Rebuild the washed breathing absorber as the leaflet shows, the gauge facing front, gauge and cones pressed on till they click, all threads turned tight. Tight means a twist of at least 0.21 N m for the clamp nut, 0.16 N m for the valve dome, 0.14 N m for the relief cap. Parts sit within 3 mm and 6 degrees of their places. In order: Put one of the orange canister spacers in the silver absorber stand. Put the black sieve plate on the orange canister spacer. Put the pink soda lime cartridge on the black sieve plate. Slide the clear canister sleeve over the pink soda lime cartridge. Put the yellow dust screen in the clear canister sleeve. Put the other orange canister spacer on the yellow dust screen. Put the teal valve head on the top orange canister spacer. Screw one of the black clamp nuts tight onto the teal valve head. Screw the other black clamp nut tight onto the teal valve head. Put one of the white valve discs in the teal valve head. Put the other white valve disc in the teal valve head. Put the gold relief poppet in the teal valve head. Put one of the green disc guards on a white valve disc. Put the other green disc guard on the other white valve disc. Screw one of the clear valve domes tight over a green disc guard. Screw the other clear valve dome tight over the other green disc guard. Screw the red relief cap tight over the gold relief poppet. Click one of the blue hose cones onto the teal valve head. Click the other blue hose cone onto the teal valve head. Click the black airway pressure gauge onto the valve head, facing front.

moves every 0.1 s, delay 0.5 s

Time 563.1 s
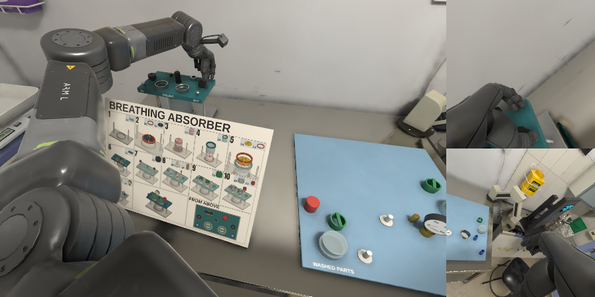C545 R633519232500600500567500574096t515488623i521606624m504606625r487607622l472604602e618534169 L486597433500600500471500404046t523484625i524423626m506423625r490460565l478461559e433544346 E541545

L512499512t499487499
L516499505t503488499
L518498498t507489500
L516498491t511493501
L512498485t513500502e492493497
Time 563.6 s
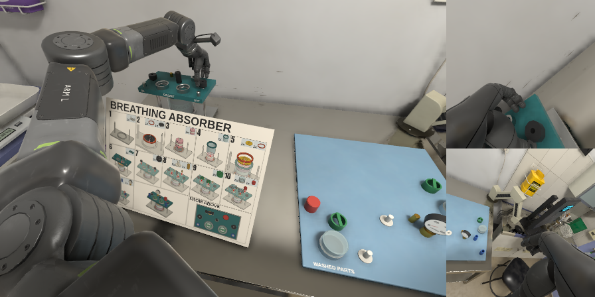C545 R633519233500600500567500574096t515488623i521606624m504606625r487607622l472604602e618534169 L482597437500600499471499404056t513494625i524423626m506423625r490460566l478461560e435545347 E541545

L504499482t513508502
L496500483t509514502
L488501488t504515502
L484501494t499515502
L484501501t495512501
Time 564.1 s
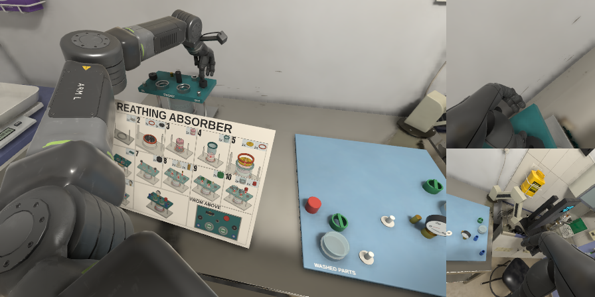C545 R633519233500600500567500574096t515488623i521606624m504606625r487607622l472604602e618534168 L487597438500600500470500405035t507473622i524423626m506423625r490460566l478461560e441545347 E541545

L486500508t493508500
L492500513t492503500
L499499515t491497500
L505499515t491491500
L511499512t494485500
